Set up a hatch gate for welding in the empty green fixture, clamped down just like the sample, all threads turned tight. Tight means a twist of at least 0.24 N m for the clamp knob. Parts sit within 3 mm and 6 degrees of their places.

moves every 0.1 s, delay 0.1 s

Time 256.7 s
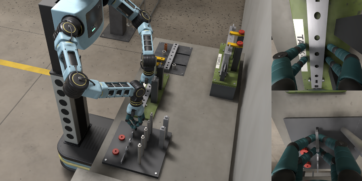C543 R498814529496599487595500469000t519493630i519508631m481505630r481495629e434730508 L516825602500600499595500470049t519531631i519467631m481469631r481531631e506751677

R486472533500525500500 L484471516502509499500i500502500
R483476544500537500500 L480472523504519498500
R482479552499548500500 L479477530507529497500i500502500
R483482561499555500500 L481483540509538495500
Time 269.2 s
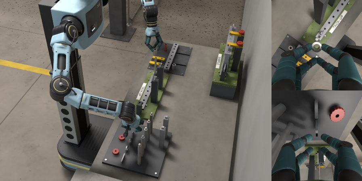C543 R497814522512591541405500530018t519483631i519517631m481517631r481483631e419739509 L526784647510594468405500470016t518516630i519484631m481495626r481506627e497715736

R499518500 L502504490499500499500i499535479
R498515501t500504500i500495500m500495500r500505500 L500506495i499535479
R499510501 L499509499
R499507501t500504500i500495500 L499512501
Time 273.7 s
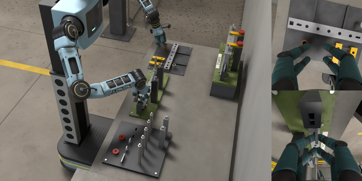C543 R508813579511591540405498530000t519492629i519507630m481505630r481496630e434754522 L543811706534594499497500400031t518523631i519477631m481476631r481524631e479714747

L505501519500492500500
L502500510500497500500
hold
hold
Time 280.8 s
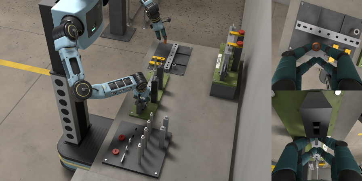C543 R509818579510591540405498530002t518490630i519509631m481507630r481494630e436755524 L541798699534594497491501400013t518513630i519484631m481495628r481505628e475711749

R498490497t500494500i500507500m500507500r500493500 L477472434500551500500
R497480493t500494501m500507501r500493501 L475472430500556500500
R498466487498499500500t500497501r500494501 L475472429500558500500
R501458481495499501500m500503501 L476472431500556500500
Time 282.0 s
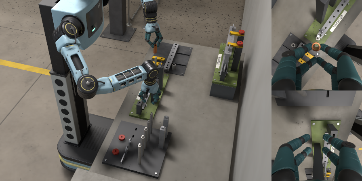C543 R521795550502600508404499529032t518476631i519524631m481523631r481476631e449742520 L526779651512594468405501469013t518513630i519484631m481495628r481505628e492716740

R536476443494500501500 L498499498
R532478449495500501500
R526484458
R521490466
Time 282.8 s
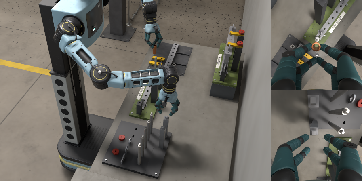C543 R538787525499600501404499529034t518475631i519525631m481525631r481475631e461733524 L525779650512594467405501469013t518513630i519484631m481495628r481505628e493716740

hold
hold
R499500500
hold
R498501500 L499500499
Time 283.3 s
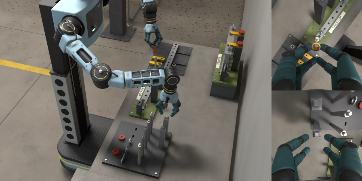C543 R538787524500600500404500529034t518475631i519525631m481525631r481475631e462733524 L525779650512594467405501469013t518513630i519484631m481495628r481505628e493716740

R498505501 L501500492
R499511502 L503501485501500499500
R499516501 L504502483
R500519501 L504502484
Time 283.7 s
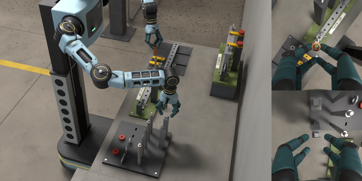C543 R538789524500600500404500529034t518475631i519525631m481525631r481475631e462733525 L526780647512594468405502469013t518513630i519484631m481495628r481505628e496717737

R499518500 L502504490
R498515501t500506500i500495500m500494500r500506500 L500506495
R498511500t500512500i500489500m500488500r500512500 L499509498
R498507500t500512500i500489500 L498512500
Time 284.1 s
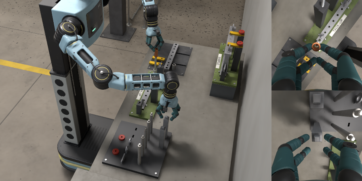C543 R538795524499600500404499529025t518480631i519521631m481520631r481480631e462735526 L527781645512594468405502469013t518513630i519484631m481495628r481505628e498718735

Rt500503499i500494498m500494498r500506498 L498519500
Rt500511494i500480491m500483491r500518491 L499528500
Rt500522488i500465480m500470481r500530481 L499534500
Rt500528484i500461474m500466476r500534475 L499537500
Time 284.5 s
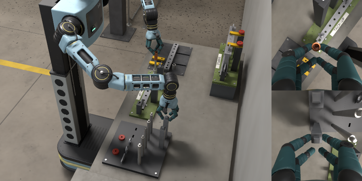C543 R538796524500600500404500529018t518483630i519517630m481506626r481495626e462735526 L527789644512594468405502469013t518513630i519484631m481495628r481505628e499721734

Ri500460473m500473480r500527480 L498538500
Rt500529484i500458471m500471479r500529478 L498537500
R499500500500500499500 L498531500
L499523500
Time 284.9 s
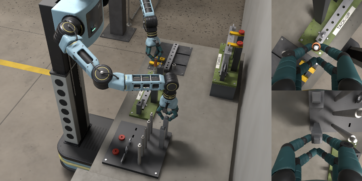C543 R538796524500600500404500529017t518484629i519517630m481505626r481495626e462735526 L527801644512594468405502469013t518513630i519484631m481495628r481505628e500725732

L499515500
R498499500 L499510501
R499496500
R499492500 L499503500
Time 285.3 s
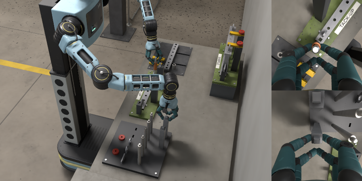C543 R538796524500600500404500529017t518484629i519517630m481505626r481495626e462736526 L527805644512594468405502469013t518513630i519484631m481495628r481505628e500727731

R499485500
R499479501
R499481501
R499485501
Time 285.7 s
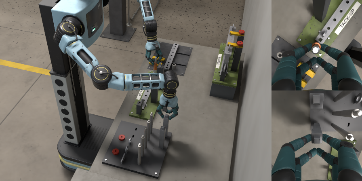C543 R538792524500600500404500529017t518484629i519517630m481505626r481495626e461734525 L527805644512594468405502469013t518513630i519484631m481495628r481505628e500727731

hold
hold
hold
hold
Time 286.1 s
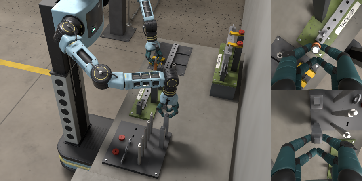C543 R539790524500600500404500529017t518484629i519517630m481505626r481495626e461734525 L527805644512594468405502469013t518513630i519484631m481495628r481505628e500727731

hold
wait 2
R498497502
hold
hold
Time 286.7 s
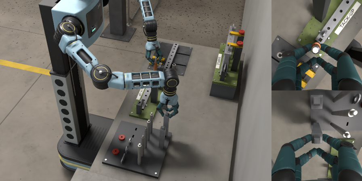C543 R538790524500600500404500529017t518484629i519517630m481505626r481495626e461734525 L527805644512594468405502469013t518513630i519484631m481495628r481505628e500727731

hold
R499498500
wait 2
R498496503 Lt500492497i500516493m500509495r500491495
R496495507 L499500501t500499500i500499500m500500499r500500499
R492495514 Lt500502500i500498500m500498500r500502500
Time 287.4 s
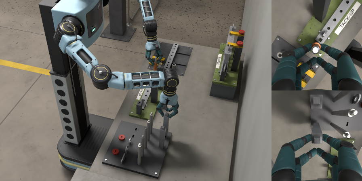C543 R538790525500600500404500529017t518484629i519517630m481505626r481495626e461734524 L527805644512594468405502469014t518514631i519484631m481494628r481505628e500727731

R489494521 Lt500504500i500496500m500496500r500504500
R485494531 Lt500508500i500494500m500491501r500510501
R481494540 Lt500508500i500494500m500489502r500512502
R476495550500500501500 Lt500504500i500498499m500490502r500511502
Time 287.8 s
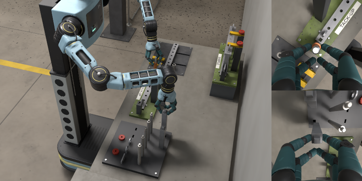C543 R535789531501600500404501529017t518484629i519517630m481505626r481495626e458736523 L527805644512594468405502469025t518520631i519479631m481488628r481512629e500727731

R472495558 L498498501i500500499m500493502r500507502
R470496563500500502500 L497493502m500495501r500504501
R470496564 L496487504m500497501r500503501
R472497560500501502500t500528485i500458469 L495479509500497500500i500500501
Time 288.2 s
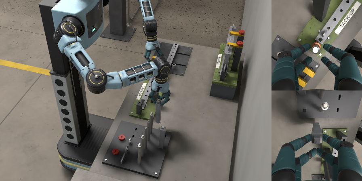C543 R527788549500600499404500529017t518484629i519517630m481505626r481495626e455739522 L527804645512594468405502469029t518522631i519478630m481480630r481520631e499726732

R474496554 L494475515500491500500
R478497545 L494483520500481500500
R482497536501500502500 L495495523500470500500
R488497526 L498503525500459500500
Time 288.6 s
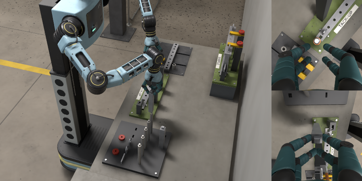C543 R519788565499600499405499530017t518484629i519517630m481505626r481495626e456742525 L526798649516594470409502458029t518522631i519478631m481479631r481522631e495723736

R492498517 L502504525500450500500
R495498509 L508504523499444500500e500502499
Re500504504 L513505519499441500500
L519508513500440500500
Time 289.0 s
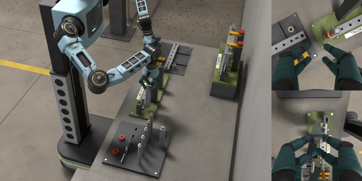C543 R517788571498600500405498530017t518484629i519517630m481505626r481495626e457743526 L527800657528594482443501418029t518522631i519478631m481479631r481522631e494724737

L525510507500439500500t500503500i500497499m500496500r500504500
L529511501500439499500
L531512497500439499500i500497500
L532512494500439499500
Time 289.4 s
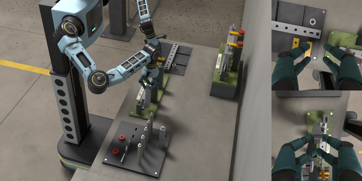C543 R517788571498600501405497530017t518484629i519517630m481505626r481495626e456744527 L535803660533594502505501400033t518525631i519476631m481476631r481525631e500730729

L532512492500439499500
L532512492501439500500
L533512492501439500500
L532512492500440499500
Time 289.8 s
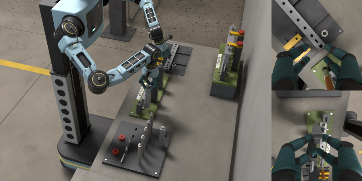C543 R517788571498600500405497530017t518484629i519517630m481505626r481495626e456744527 L546807659525594523565501424035t518525631i519474631m481475631r481526631e507738715

L530512492500441499500
L526512494500446499500
L522512495500453499500
L517512496500464499500
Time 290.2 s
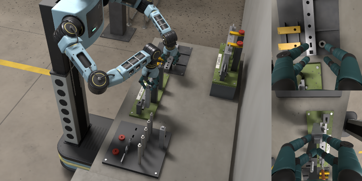C543 R517788571497600501405497530017t518484629i519517630m481505626r481495626e456744527 L556811657507594534597501477035t518525631i519474631m481475631r481526631e511742700

L513511497500475499500
L509510497
L505507498
L502504499
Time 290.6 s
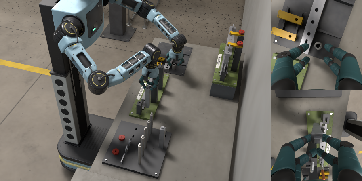C543 R517788571497600501405497530017t518484629i519517630m481505626r481495626e456744527 L560815656498594535600501504035t518525631i519474631m481475631r481526631e512744693

hold
hold
hold
hold
hold
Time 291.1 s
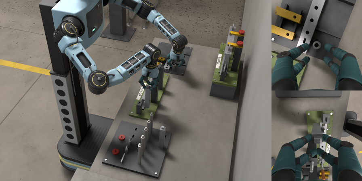C543 R517788571497600501405497530017t518484629i519517630m481505626r481495626e456744527 L560816656498594534600500504035t518525631i519474631m481475631r481526631e512744692

L499499501
L499499502
hold
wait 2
R492498503499500500500 L500505500500499500500
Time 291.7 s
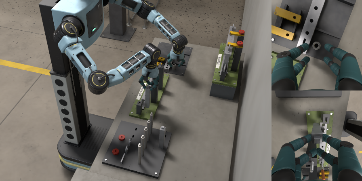C543 R517788571497600501405497530017t518484629i519517630m481505626r481495626e456744527 L560816656498594534600500504035t518525631i519474631m481475631r481526631e512744693

R486499505t500527486 L501511500
R481499506 L501518500
R480499507499500500500 L500520500
R481498506 L499519501
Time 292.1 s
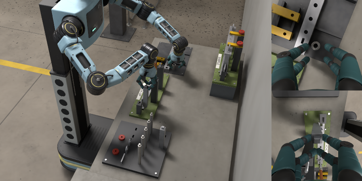C543 R513788572498600500405498530017t518484629i519517630m481505626r481495626e454745525 L561821656497594535600501505035t518525631i519474631m481475631r481526631e511745690

R484498506 L498516501t500495500i500506500m500505500r500494500
R488499506 L497512501t500489500i500512500m500511500r500488500
R492500505 L497508500t500493500i500506500m500506500r500494500
R495501503 L496504500t500493498i500513496m500512497r500488496
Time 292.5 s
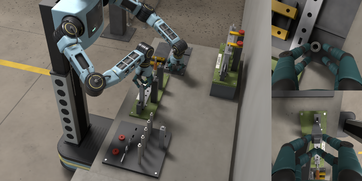C543 R509789574498600500405498530017t518484629i519517630m481505626r481495626e452745525 L561825656498594535600501505020t518518631i519482632m481482631r481518631e511746688

R498502502 Lt500482492i500529485m500528486r500472486
R499503501 Lt500472484i500541472m500540473r500460473
R499504501 Lt500471483i500541471m500534475
R499506501 Lt500472485i500541472m500528480r500472480
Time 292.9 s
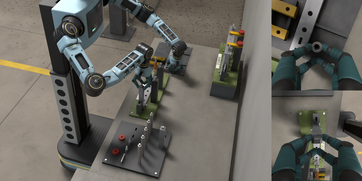C543 R508790574498600500405498530017t518484629i519517630m481505626r481495626e452746525 L560826656498594534600501505015t518515629i519484630m481495626r481505626e510747688

R498506501 Lr500473480
R498505501 Lt500473486
R498503501i500457468 Lt500474486m500527480
R499501500 L498496500i500540473m500527481r500473481
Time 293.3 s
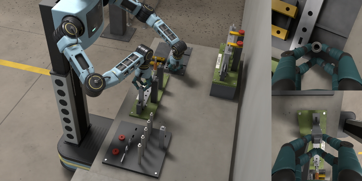C543 R508793574498600500405498530017t518484629i519517630m481505626r481495626e452747525 L560826656498594534600501505015t518515629i519484630m481495626r481505626e510747688

L498491500
L499485500
L499481501
L499484501t500475487i500539474m500526481r500474481
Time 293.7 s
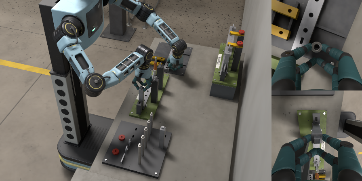C543 R508793574498600499405498530017t518484629i519517630m481505626r481495626e452747525 L560823656498594534600500505015t518515629i519484630m481495626r481505626e511746690

L499489501
Li500539475m500526482r500475482
Lt500475488m500525482
hold
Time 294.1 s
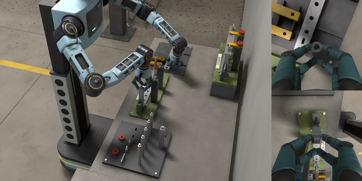C543 R508793574497600499405498530017t518484629i519517630m481505626r481495626e452747525 L560820656498594534600500505015t518515629i519484630m481495626r481505626e511745691

hold
R499501501t500514495i500475488m500484491r500516491 L498496500
Rt500501500i500501500m500499500r500499500 L496492500t501476488i500538476m500524483r500476483
Rt500498500i500502500m500502500r500498500 L494486500500504500500
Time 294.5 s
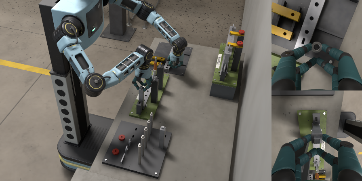C543 R508793574498600499405498530018t518483630i519518630m481505627r481494627e452747525 L560819656498594534600500505016t518516629i519484630m481495626r481505626e511745691

Rt500496500i500504500m500504500r500496500 L491481499500509500500
Rt500496500i500503500m500504500r500497500 L487478499500519500500i500537477m500524484r500477484
Rt500497500i500503500 L483476499500530500500
R498499500t500499500i500501500m500508501r500493501 L479475499500542500500
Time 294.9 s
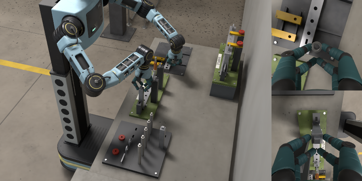C543 R508793575497600499405498530027t518479630i519522630m481509627r481490627e452747525 L557813656504594534599500489016t519516629i519484630m481495626r481505626e511743698

R498498499t500499501i500501501m500511503r500490503 L476474498500551500500
R499492497t500498501i500501500m500511503r500489503 L473474498501556501500
R500485494m500509503r500491503 L472474498501559501500
R502474488500499499500i500501500m500506502 L471474498501560501500t499477489m500523484
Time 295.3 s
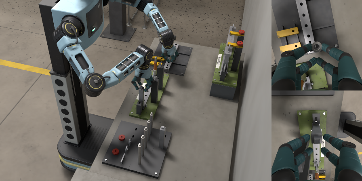C543 R508791574498600499405498530029t518477631i519523631m481520630r481480630e452746525 L550805655522594527577500437016t519516629i519484630m481495627r481505626e510738710

R504467481500497500500e503477486 L472474497500560501500
R507470471500492500500r500498501e500473482 L472474497500561501500
R509479462500485500500t500499500 L474474497500561500500
R512489451500476500500 L474474497501561500500
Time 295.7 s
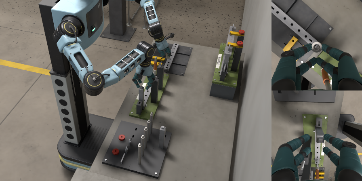C543 R510783566498600499403498523030t518477631i519523631m481523631r481477631e452739520 L542797654534594508522500403016t518516629i519484630m481495626r481505626e505731722

R514495442500467499500m500501500 L475474497500561500500
R516499433500457499500 L475475497500561500500
R517500427500450499500t500499500i500502500m500502500r500499500 L476477497500561500500
R517501424500445499500 L477480497500560500500
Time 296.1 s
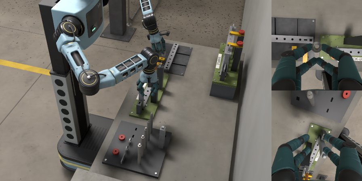C543 R516782547498600499402498482032t518476631i519524631m481524631r481476631e447733515 L535790652532594486458501409016t518516629i519484630m481495626r481505626e499724733

R518501423500443499500 L479483497500559500500
R517502425500442499500r500499500 L482485498499555500500
R516502429500444498500 L485488498499548500500
R514503438500449498500 L488491498499536500500
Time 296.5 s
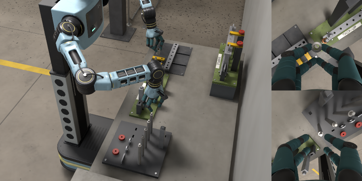C543 R522783524499600500430499428034t518475631i519525631m481525631r481475631e446729512 L528785651518594471414501449016t518516629i519484630m481495626r481505626e494719738

R512505446500456498500 L490494498499525500500
R510507456500466499500 L493497499499514500500
R507509466499477499500 L495498499
R505509476499487499500 L497499500
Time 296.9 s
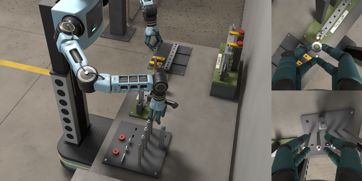C543 R526785508500600501465501406034t518475631i519525631m481525631r481475631e449727513 L526784650512594467405501469016t518516629i519484630m481495626r481505626e493718739

R503508485
hold
R500502497
hold
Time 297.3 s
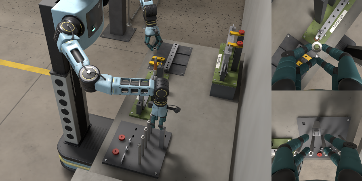C543 R527787504500600501470501405034t518475631i519525631m481525631r481475631e450727514 L525784650511594467405501469016t518516629i519484630m481495626r481505626e493718739

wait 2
R499505501 L501500492
R500511501499500501500 L504500485500501499500e515504487
R500517501 L505501482e518504484
R500519501 L504502484
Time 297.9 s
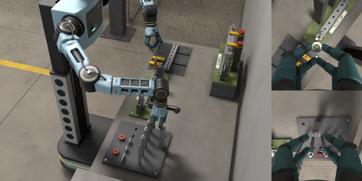C543 R527789504500600500470500405034t518475631i519525631m481525631r481475631e451728515 L526784648511594467405501470016t518516629i519484630m481495626r481505626e496719737

R500518501 L502504490
R499515501t500506500i500495500m500494500r500506500 L500506496
R498510501t500512500i500489500m500488500r500512500 L499508499500500500500
R498507501i500489500 L498511500
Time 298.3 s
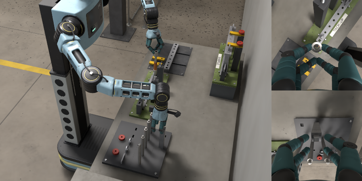C543 R527794504499600500470499405029t518478631i519523631m481523631r481477631e452730516 L527786644512594467405501470016t518516629i519484630m481495626r481505626e498720735

Rt500503499i500495499m500495499r500506498 L499517500
Rt500510495i500481492m500484492r500517492 L499521500
Rt500521488i500466480m500470481r500530480 L499522500
Rt500527484i500460473m500465475r500535475 L499519500
